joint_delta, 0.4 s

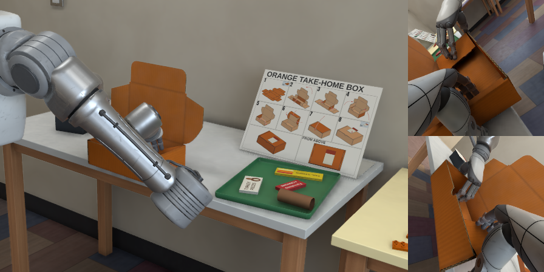R joints 22 42 -51 125 8 -60 25, 566 -124 817, 36 -5 -93, 69 69 23, 104, tips 9 -10 133, 24 113 135, 6 113 135, -11 113 131. L joints 62 47 -76 100 85 -45 -31, 611 90 782, 7 6 -100, -1 100 6, 65, tips 12 -10 134, 25 -91 135, 6 -92 136, -12 -92 132. Torso joints 694. Base. Camera -626 -1091 1394, 79 53 -31, 56 -82 4

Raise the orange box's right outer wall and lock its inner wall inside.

R566569470487643565401500t500499501i500500500m500500500r500500500 L500492487495480495512504t500499500i502493500m500500500r500500500 T499 B500500500
